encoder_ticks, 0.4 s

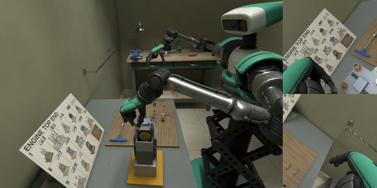R joints 92 68 -67 113 76 -78 35, 508 -245 321, 0 1 -100, 98 17 1, 96, tips 15 -13 123, 23 104 125, 6 106 125, -10 40 66, -22 39 59. L joints 80 85 -62 101 89 -68 4, 498 412 277, -3 0 -100, -98 22 3, 2, tips 15 -34 124, 16 -57 126, 7 -45 64, -10 -43 57, -22 -42 52. Torso joints 279. Base. Camera 355 891 646, 21 -87 -44, -98 -21 -4
3096,2822,1286,3333,2917,1163,2444,96,15,-13,123,23,104,125,6,106,125,-10,40,66,-22,39,59,2957,3012,1346,3198,3064,1274,2093,2,15,-34,124,16,-57,126,7,-45,64,-10,-43,57,-22,-42,52,279,0,0,2048

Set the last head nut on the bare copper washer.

3096,2823,1286,3333,2917,1163,2443,96,15,-12,123,23,106,125,6,106,125,-10,40,66,-21,39,59,2955,3011,1345,3216,3051,1276,2119,0,16,-41,123,17,-51,123,7,-45,64,-11,-43,57,-21,-42,52,280,0,0,2048
